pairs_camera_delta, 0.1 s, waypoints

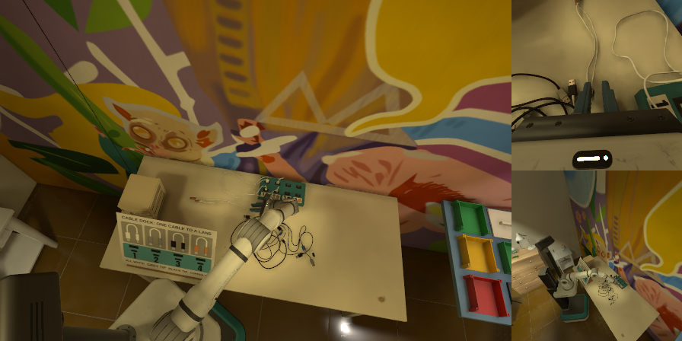R -13 187 1526, -77 10 63, 29 -83 48, 16. Base. Camera 2194, 6 -48 -87

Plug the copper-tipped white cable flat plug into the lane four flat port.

position x=-2 y=-10 z=-18 | base forward=+0 left=+0 turn_left=+0.0
